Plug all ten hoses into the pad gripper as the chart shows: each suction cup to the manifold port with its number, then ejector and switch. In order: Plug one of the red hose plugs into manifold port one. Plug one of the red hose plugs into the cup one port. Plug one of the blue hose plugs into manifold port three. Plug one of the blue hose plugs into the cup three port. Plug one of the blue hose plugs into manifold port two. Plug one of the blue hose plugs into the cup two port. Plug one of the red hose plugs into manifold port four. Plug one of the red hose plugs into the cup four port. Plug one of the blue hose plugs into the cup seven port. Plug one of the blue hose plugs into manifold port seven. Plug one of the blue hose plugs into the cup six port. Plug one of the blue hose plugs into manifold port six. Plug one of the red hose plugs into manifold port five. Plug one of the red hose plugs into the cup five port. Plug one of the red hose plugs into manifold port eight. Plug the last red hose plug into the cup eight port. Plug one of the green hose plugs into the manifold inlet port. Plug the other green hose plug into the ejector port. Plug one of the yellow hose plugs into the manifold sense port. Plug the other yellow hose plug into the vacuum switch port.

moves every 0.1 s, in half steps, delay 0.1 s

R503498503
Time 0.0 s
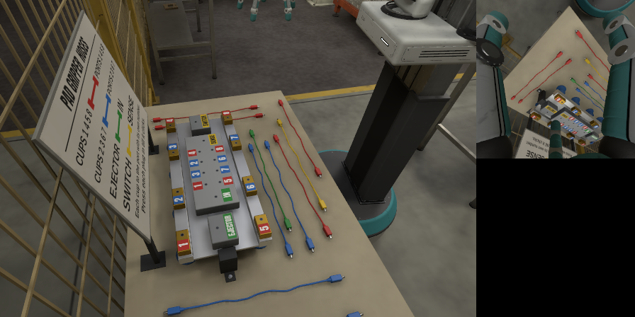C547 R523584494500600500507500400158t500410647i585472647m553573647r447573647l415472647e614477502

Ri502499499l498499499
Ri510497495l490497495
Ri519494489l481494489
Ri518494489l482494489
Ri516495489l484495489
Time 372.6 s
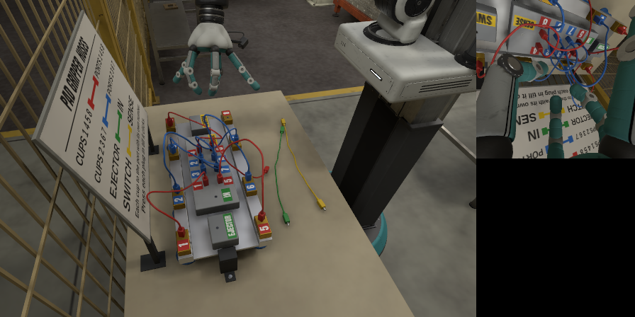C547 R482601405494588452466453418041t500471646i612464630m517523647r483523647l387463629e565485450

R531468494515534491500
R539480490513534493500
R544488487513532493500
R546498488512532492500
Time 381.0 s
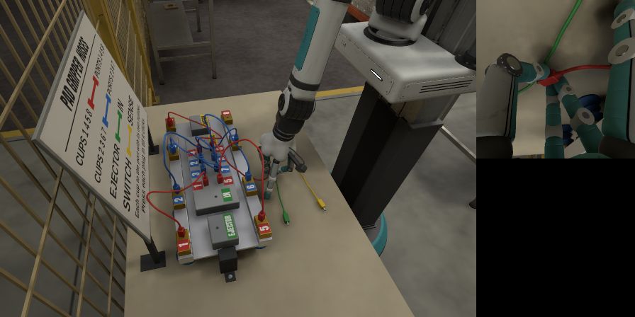C547 R523663394481598507409480537009t500474644i596469643m506498648r495500649l411471645e558505412

R516458503497522503500
R522458505495528503500
R525458505493534505500
R525458505493536502500
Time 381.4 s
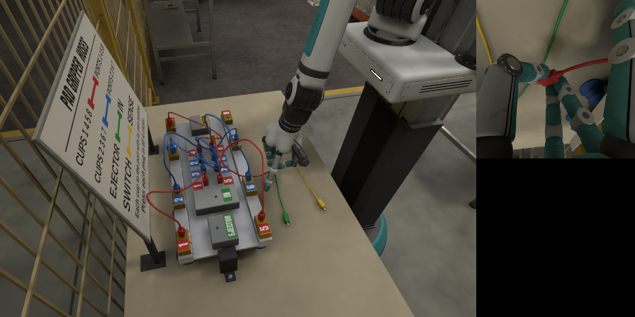C547 R526654394481598508418479553009t500474644i596469643m506498648r495500649l411471645e564499415

R525460505493534502500
R526466506493534502500
R526474506494536501500
R526484503496536499500
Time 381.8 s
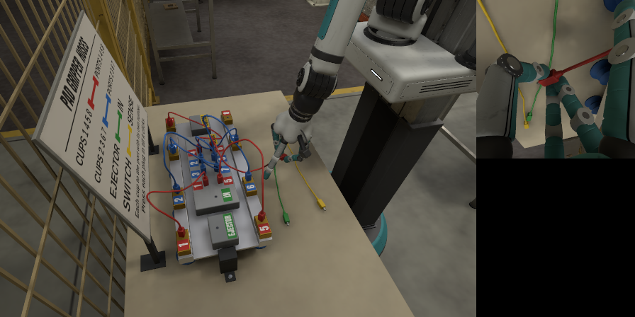C547 R531647395480598508435481573009t500474644i596469643m506498648r495500649l411471645e570492419

R527500504498534499500
R526516506503534497500
R525530505504534495500
R525538505504534495500
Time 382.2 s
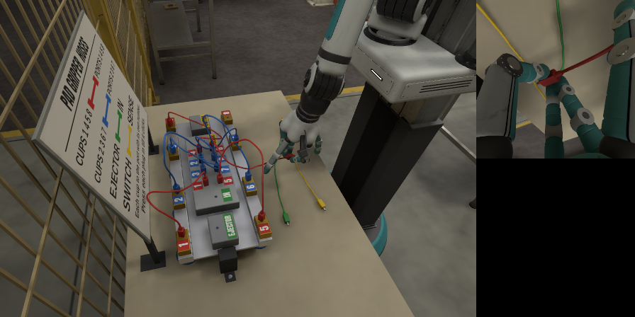C547 R537648395485598512455482588009t500474644i596469643m506498648r495500649l411471645e573492418

R525544505504528495500
R525546505504522495500
R520544504504514495500
R513536503503508497500
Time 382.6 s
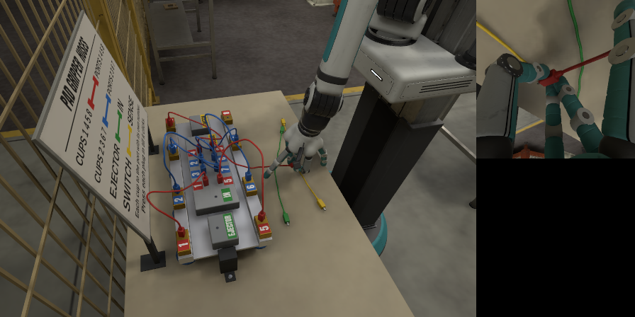C547 R542658396491598518473480594009t500474644i596469643m506498648r495500649l411471645e569499411

R507524503
R505514504
R503506503500500500500
hold
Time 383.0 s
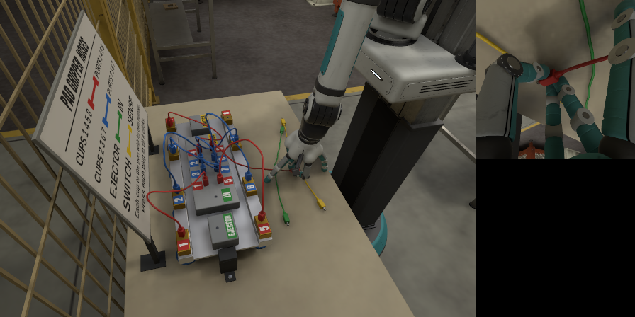C547 R543663396492598519475479594009t500474644i596469643m506498648r495500649l411471645e566503407

hold
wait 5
Rt500502499m495498497r505497497
Rt500501500m500499500r500499500
Rt500499500m500501500r500501500
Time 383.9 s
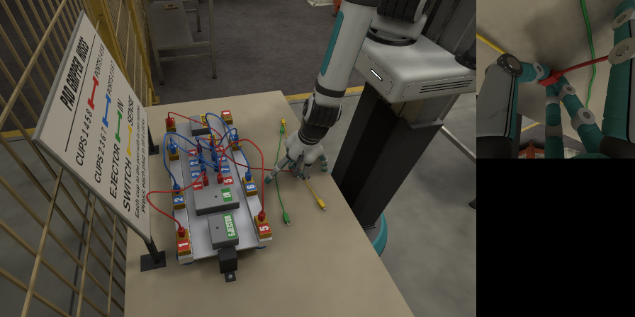C547 R543663396492598519475479594009t500474644i596469643m506499648r494500649l411471645e566504406

Rt500499500m500501499r499501499
Rm501502497r499502497
Rt500498500i501500499m501503498r499503498l498499499
R502494501t500494500i502499499m503506498r497506498l497499499
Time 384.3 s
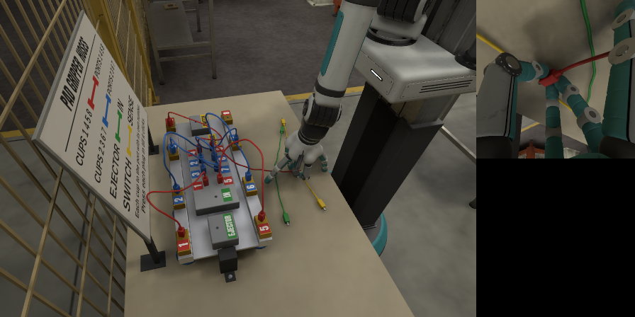C547 R543663396492598519474479594012t500472644i596469643m507500647r493502647l411471645e566504406

R501488498t500490501i509497493m504512500r496510499l487496493
R503476497t500492502i510497493m505514501r495512500l484495491
R504462495t500496502i510497492m506514501r494513501l485495490
R505452494t500500501i509497492m505512501r494511501l489496491
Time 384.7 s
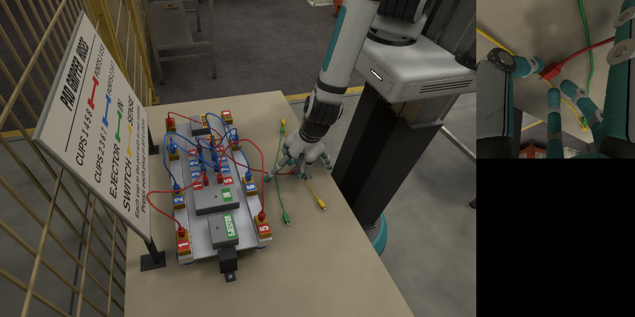C547 R543659395492598519474479594030t500463646i602467638m511511646r489512646l397467638e567502407

R505452494i506498495l495498496
R504468495t500502500r498504500
Rt500502500i504499497
Rt500503500i504499496l496499496
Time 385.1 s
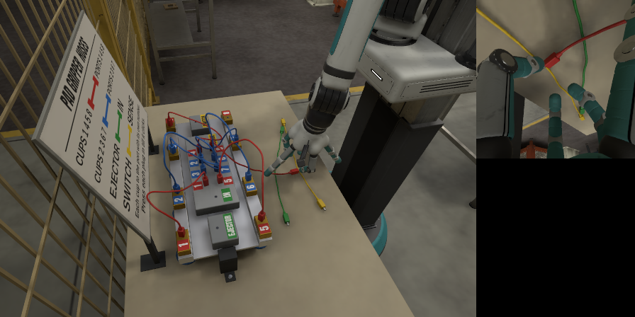C547 R544652394492598519474479594042t500464646i608465633m515521647r485520647l391464633e572496412

Rt500503500i504499496
Rt500503500
Rt500503500
Rt500503500l499500499
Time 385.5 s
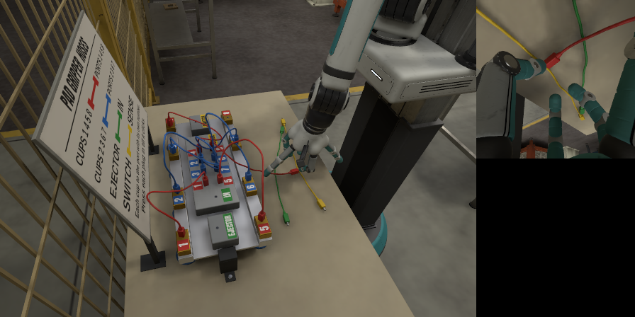C547 R544652394492598519474479594040t500468646i612464629m515521647r485521647l388464630e572496412

Rt500503500
Rt500497500m503505500r497505500
R500494503501496498500
R500490503504488495500t500498500m503504500
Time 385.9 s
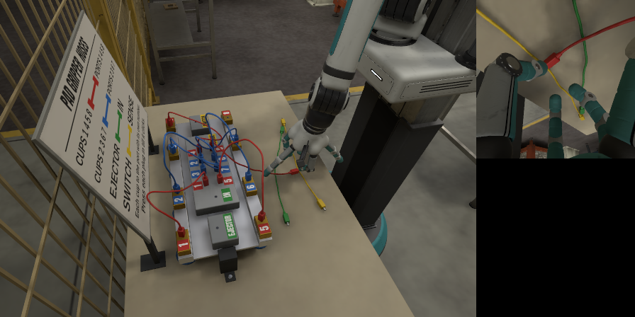C547 R544652394493598520474479594042t500469646i613464629m516523647r483523646l387464629e572496412

R502484501505480491500t500501500
R502482501506474489500
R502478501507470488500
R502476501506468487500
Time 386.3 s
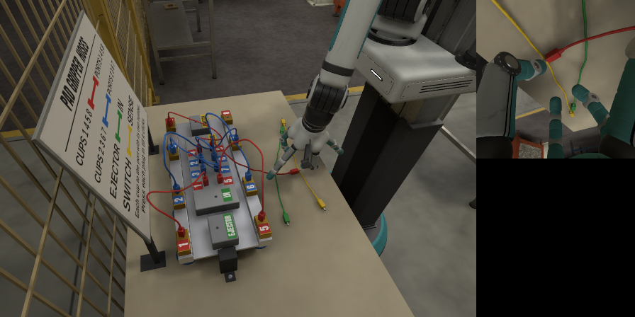C547 R544649394496597523458478588047t500468646i613464629m518526647r482525647l387464629e573495413

R502474501504466485500
R500476503505466484500
R502476501505468484500
R502476501504468483500
